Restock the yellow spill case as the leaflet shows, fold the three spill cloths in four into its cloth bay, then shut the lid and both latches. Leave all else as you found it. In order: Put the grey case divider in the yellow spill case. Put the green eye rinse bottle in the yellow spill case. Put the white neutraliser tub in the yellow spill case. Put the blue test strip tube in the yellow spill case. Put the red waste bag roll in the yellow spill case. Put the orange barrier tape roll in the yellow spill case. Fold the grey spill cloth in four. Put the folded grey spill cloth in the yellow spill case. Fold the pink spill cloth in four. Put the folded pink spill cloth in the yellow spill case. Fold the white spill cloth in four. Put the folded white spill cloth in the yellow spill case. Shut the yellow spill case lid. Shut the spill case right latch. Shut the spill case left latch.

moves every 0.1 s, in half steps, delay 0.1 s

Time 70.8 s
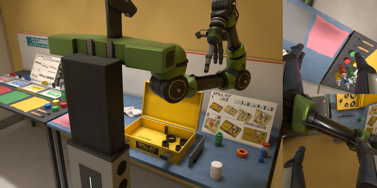C522 R574568496500600500555500584126t500425646i512574647m488574647e610592524 L365653676500600500403500523126t500575645i512426647m488426647e409646606

hold
hold
hold
hold
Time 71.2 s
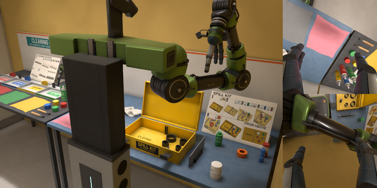C522 R574568496500600500555500584126t500425646i512574647m488574647e611592524 L365653676500600500403500523126t500575645i512426647m488426647e409646606

hold
hold
L506500502503498499500t500496500i500504500m500504500
L510500506507494497500t500488500i500512500m500512500
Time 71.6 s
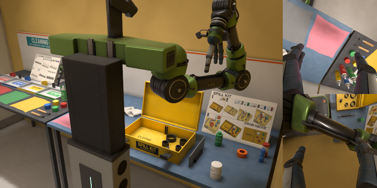C522 R574568496500600500555500584126t500425646i512574647m488574647e611592524 L365653676500600500403500523126t500575645i512426647m488426647e409646606

L523504517514488492500t500488500i500512500m500512500
L535506527522482488500t500489500i500511500m500511500
L548508537528476485500t500489500i500511500m500511500
L555508544534472484500t500489500i500511500m500511500
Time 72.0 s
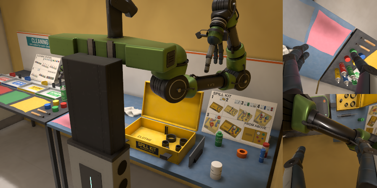C522 R574568496500600500555500584126t500425646i512574647m488574647e611592524 L369654679504600508401503517104t500562646i512440647m488440647e410647606

L559506549536470480500t500489500i500511500m500511500
L562506548537468479500t500489500i500511500m500511500
L560502547535468477500t500489500i500511500m500511500
L559500545535468477500t500489500i500511500m500511500
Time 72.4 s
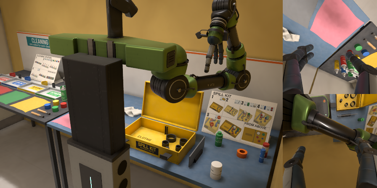C522 R574568496500600500555500584126t500425646i512574647m488574647e611592524 L378655687511596527401511502078t500548646i512453647m488453647e413649605

L558498543535466475500t500489500i500512500m500512500
L554498541533466474500i500507500m500507500
L553496540533466474500t500492499i500506499m500506499
L552494538531466473500t500497500i500503500m500503500
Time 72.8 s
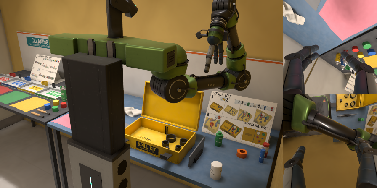C522 R574568496500600500555500584126t500425646i512574647m488574647e611592524 L387655695516587547404525487055t500537646i512464647m488464647e416652603

L551492535530466471500t500493498i500506499m500506499
L549490531530464471500t500482495i500515497m500515497
L547490530528464470500t500496500i500503500m500503500
L544488528528464470500t500504502i500498501m500498501
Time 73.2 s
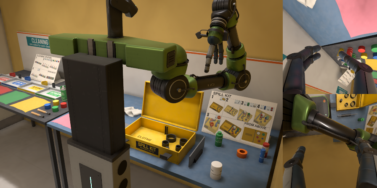C522 R574568496500600500555500584126t500425646i512574647m488574647e611592524 L395654701518575563412541475033t500524643i512474645m488474645e419654602

L542490524526464469500t500509503
L539490520525464468500
L538490519523464467500t500502500
L535490515520464468500
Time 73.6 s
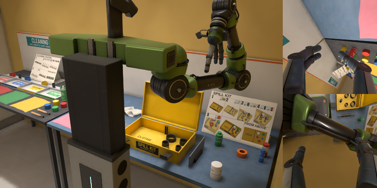C522 R574568496500600500555500584126t500425646i512574647m488574647e611592524 L402652706515563576426559466045t500531646i512469647m488469647e422656600

L535490512520464468500
L534492510519464467500
L531492508519462467500
L530494505517462466500
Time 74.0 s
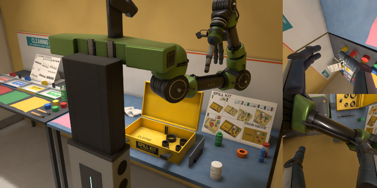C522 R574568496500600500555500584126t500425646i512574647m488574647e611592524 L407651708509552585445574461046t500532646i512469647m488469647e425658598

L529496502517462466500
L529498499515462465500
L525500497513462464500
L525502494511462464500
